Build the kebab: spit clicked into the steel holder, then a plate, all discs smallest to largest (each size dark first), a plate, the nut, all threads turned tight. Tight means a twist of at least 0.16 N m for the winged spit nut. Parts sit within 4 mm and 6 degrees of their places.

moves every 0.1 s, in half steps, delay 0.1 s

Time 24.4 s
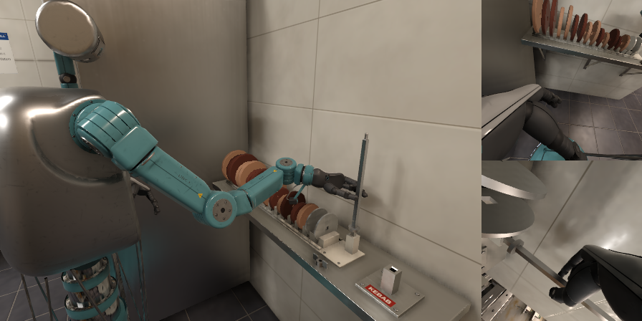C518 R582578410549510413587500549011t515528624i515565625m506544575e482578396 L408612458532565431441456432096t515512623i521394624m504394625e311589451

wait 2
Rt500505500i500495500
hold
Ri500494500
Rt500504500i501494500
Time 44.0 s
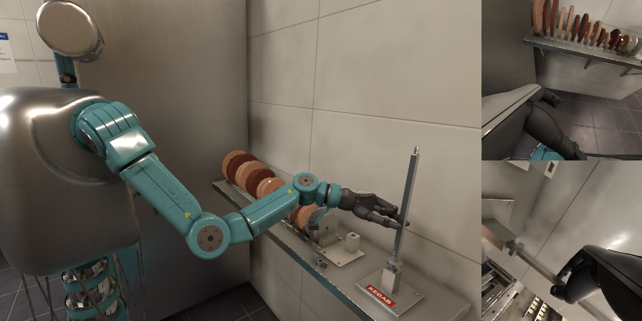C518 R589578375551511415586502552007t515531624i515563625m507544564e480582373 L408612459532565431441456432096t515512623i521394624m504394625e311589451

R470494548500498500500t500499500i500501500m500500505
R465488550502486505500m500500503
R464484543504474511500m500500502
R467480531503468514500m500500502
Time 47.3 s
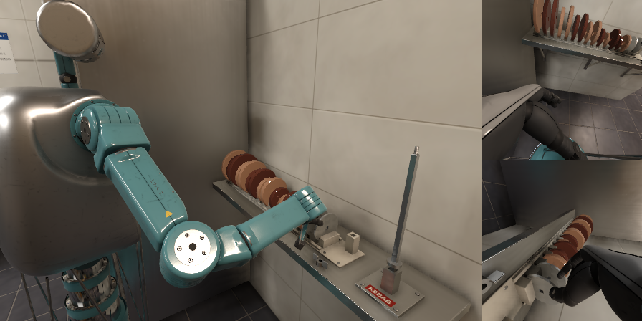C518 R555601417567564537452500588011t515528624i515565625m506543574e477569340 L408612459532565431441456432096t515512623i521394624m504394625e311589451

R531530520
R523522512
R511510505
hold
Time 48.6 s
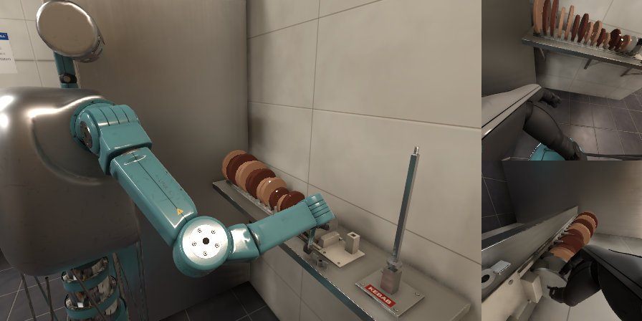C518 R561607420567564537452500588011t515528624i515565625m506543574e481571347 L408612459532565431441456432096t515512623i521394624m504394625e311589451

Rt500504500i500496500
hold
Rt500504500i500495500
Rt500504500i500495500
Rt500504500i500495500
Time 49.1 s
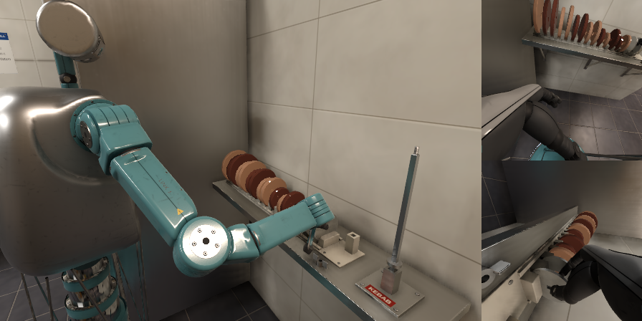C518 R561607420567564537452500588004t515532624i515561625m506543574e481571347 L408612459532565431441456432096t515512623i521394624m504394625e311589451

Rt500504500i500495500
Rt500504500i501495500
Rt500504500i501495500
Rt500504500i501495500
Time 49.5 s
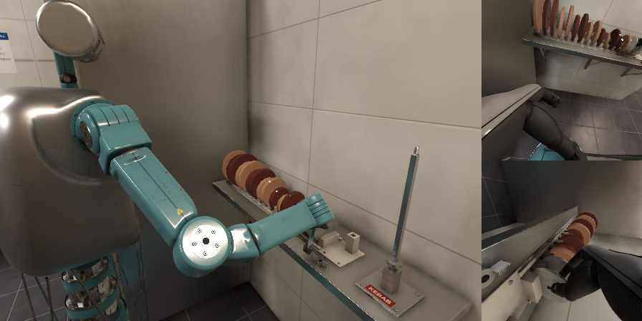C518 R561607420567564537452500588000t515537624i516556626m506543574e481571347 L408612459532565431441456432096t515512623i521394624m504394625e311589451

Rt501505499i501494498
Rt502516493i503483492m500500498
Rt503527487i505473485m500500497
Rt504530484i506471483m500500497
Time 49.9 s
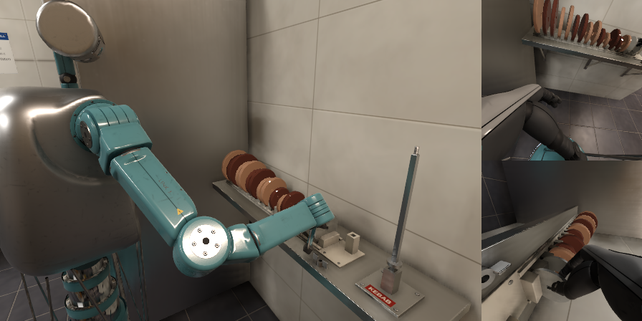C518 R561607420567564537452500588000t515539624i517553625m506544573e481571347 L408612459532565431441456432096t515512623i521394624m504394625e311589451

Ri505471483m500500497
Rt504529486m500500497
Ri506471484m500500497
Rm500500497
hold
Rm500500497
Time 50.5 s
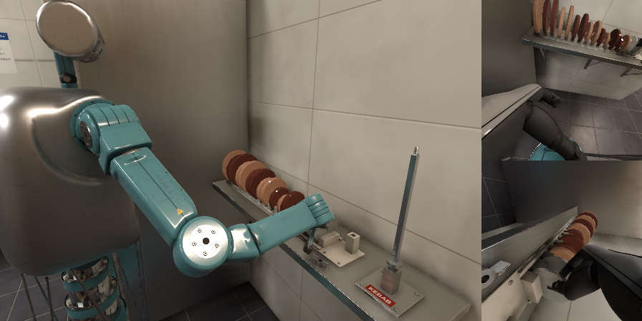C518 R561607420567564537452500588000t515539624i517553625m506544568e481571347 L408612459532565431441456432096t515512623i521394624m504394625e311589451

hold
R500486500m500500497
R500458500
R501428498498500499500
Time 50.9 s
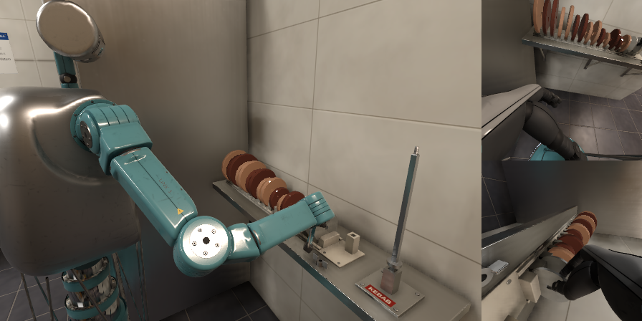C518 R561605420567564537452500588000t515539624i517553625m506544565e481571347 L408612459532565431441456432096t515512623i521394624m504394625e311589451

R502404494493500497500m500501498
R504398491486498492500
R506406485477498488500
R509418480470500483500
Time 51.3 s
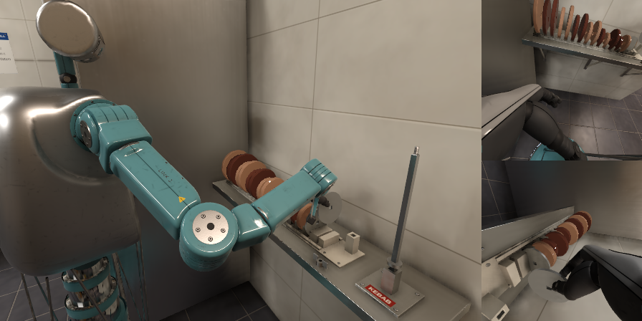C518 R561586419570564533451509587000t515540624i517553625m506545563e485562342 L408612459532565431441456432096t515512623i521394624m504394625e311589451

R510424478467500481500
R510428478467500481500
R510430478467500479500
R509432480467500479500
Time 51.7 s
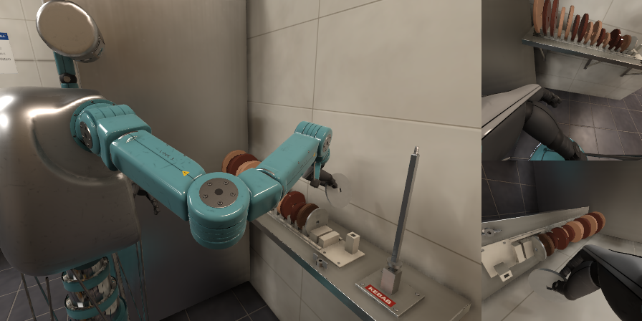C518 R564569414578560518454536582000t515540624i517553625m506545562e491547338 L408612459532565431441456432096t515512623i521394624m504394625e311589451

R509432480469498482500
R510432478469500482500
R510432476467500481500
R510432476467500481500
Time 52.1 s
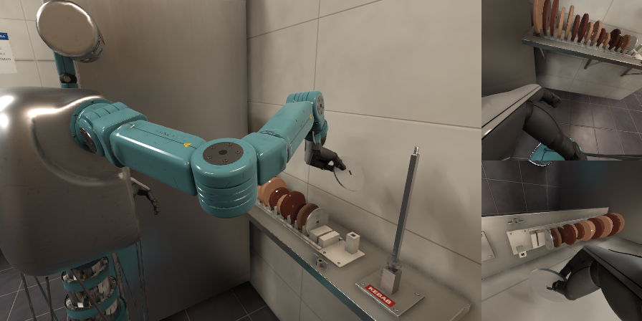C518 R566555408586551505461560570000t515540623i517553625m506545562e495533337 L408612459532565431441456432096t515512623i521394624m504394625e311589451

R510432478467500481500
R510432478467500481500
R510432478467500479500
R510432478467500479500
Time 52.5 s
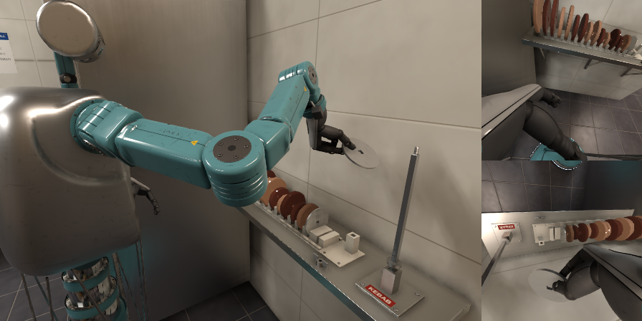C518 R569540403592538494470580553000t515540623i517553625m506545562e499532342 L408612459532565431441456432096t515512623i521394624m504394625e311589451

R510434478467500481500
R512436477467500481500
R513438475467500479500
R515446465467500479500
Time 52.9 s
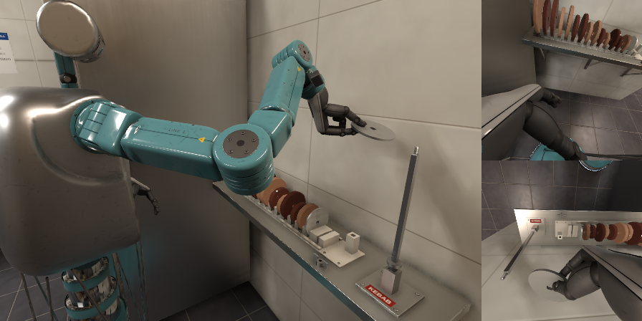C518 R571525398597523487482593531000t515540623i517553625m506545562e502530349 L408612459532565431441456432096t515512623i521394624m504394625e311589451

R521460452469500480500
R528482440470502483500
R530506435476500485500
R531522433483500488500
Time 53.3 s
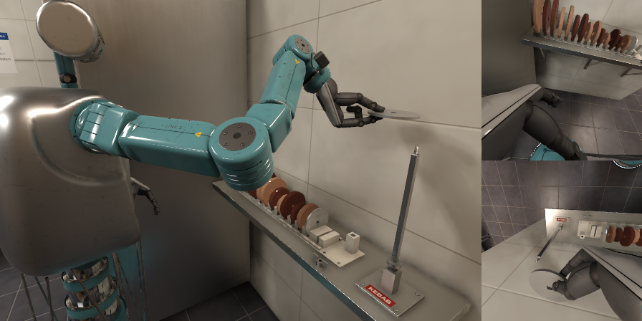C518 R576518387598507484495599510000t515540623i517553625m506545562e501527347 L408612459532565431441456432096t515512623i521394624m504394625e311589451

R529530432486500492500
R522526449490500493500
R510512476
hold
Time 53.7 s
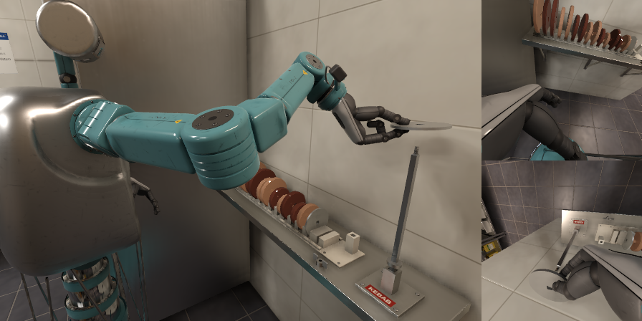C518 R582523375599499484501600500000t515540623i517553625m506545562e494521334 L408612459532565431441456432096t515512623i521394624m504394625e311589451

hold
hold
R500516500503500503500
R502530501507502505500
R502536501507502505500
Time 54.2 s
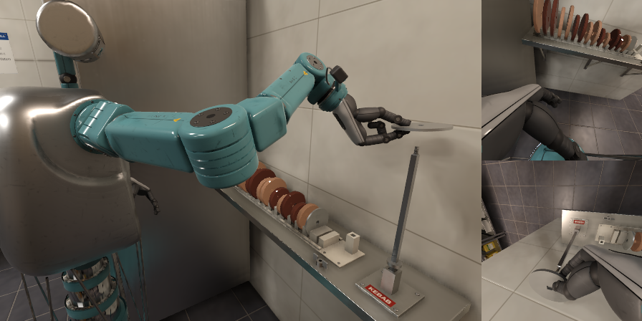C518 R582524375599500484500600502000t515540623i517553625m506545562e494520333 L408612459532565431441456432096t515512623i521394624m504394625e311589451

R502532501507502503500
R500522500506502502500
R498512499
R500508500
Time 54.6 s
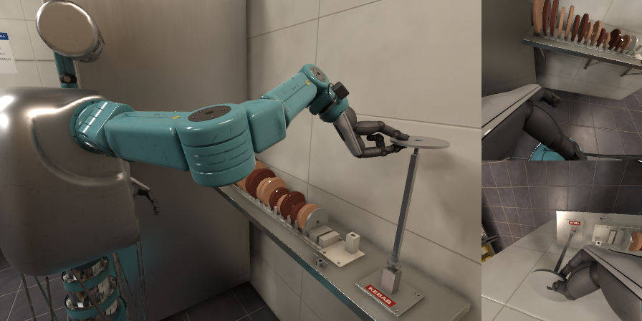C518 R582531375598504482498600506000t515540623i517553625m506545562e493519333 L408612459532565431441456432096t515512623i521394624m504394625e311589451

R499510502
R500514500
R500514500
hold
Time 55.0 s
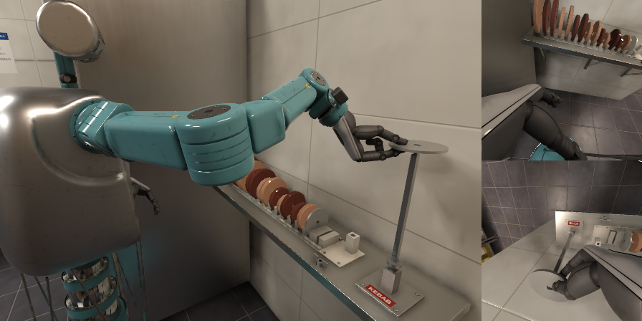C518 R582533375598504482497600507000t515540623i517553625m506545562e492519332 L408612459532565431441456432096t515512623i521394624m504394625e311589451

R500502500
hold
hold
R497506501
R497514501t506528486
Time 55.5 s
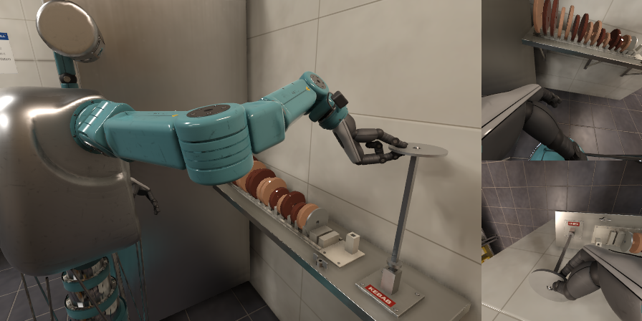C518 R582535375598504482497600506000t515540623i517553625m506545562e492518332 L408612459532565431441456432096t515512623i521394624m504394625e311589451

R497516501
R500514500503500499500
R502510501
R503506499
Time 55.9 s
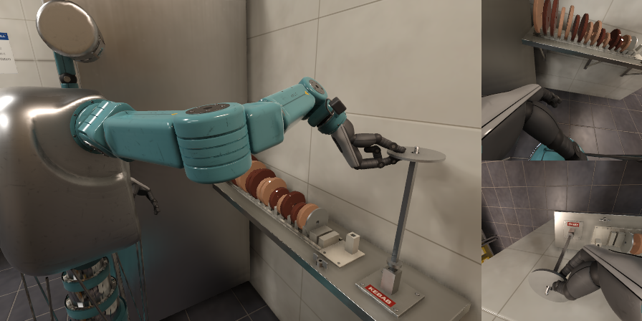C518 R582537375598503482498600507000t515540623i517553625m506545562e492518331 L408612459532565431441456432096t515512623i521394624m504394625e311589451

R504500500
R503500499
R500502500
R500504500
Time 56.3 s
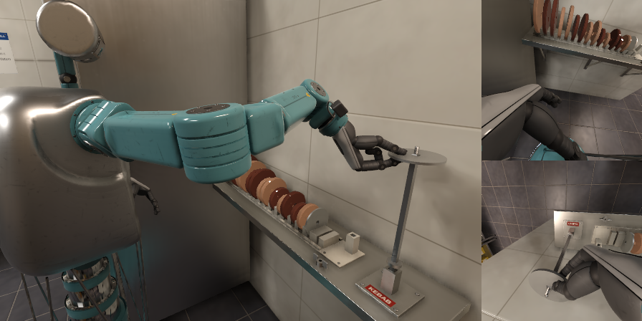C518 R582538375598504482498600508000t515540623i517553625m506545562e492518331 L408612459532565431441456432096t515512623i521394624m504394625e311589451

hold
hold
hold
R500512500499500502500
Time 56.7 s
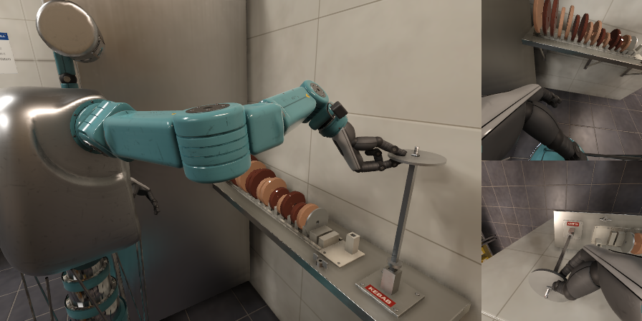C518 R582539375598504482498600508000t515540623i517553625m506545562e492518331 L408612459532565431441456432096t515512623i521394624m504394625e311589451

R500528500
R502554501497500501500
R502576501
R502590501500500500500
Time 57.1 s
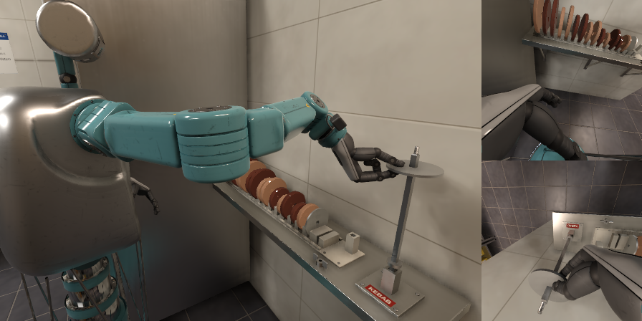C518 R582547375598504482497600506000t515540623i517553625m506545562e492518331 L408612459532565431441456432096t515512623i521394624m504394625e311589451

R500594500
R500594500
R502594501
R502594501
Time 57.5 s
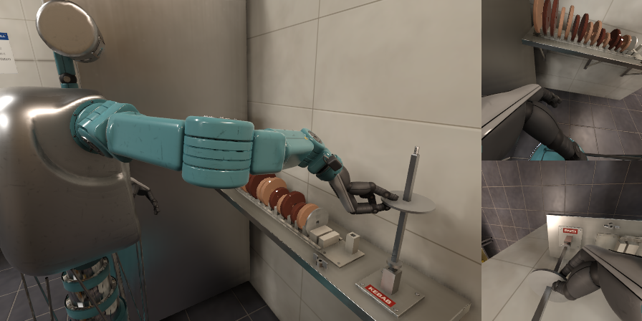C518 R582566375598504482497600507000t515540623i517553625m506545562e493521333 L408612459532565431441456432096t515512623i521394624m504394625e311589451

R503592499
R502592501
R502592501
R502590501
